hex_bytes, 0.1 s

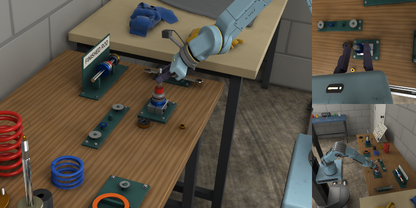R 61 731 1397, -74 67 11, 15 0 99, 33. Camera 860, 3 51 86, 100 -6 0

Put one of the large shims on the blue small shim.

81180F8018008008008C2
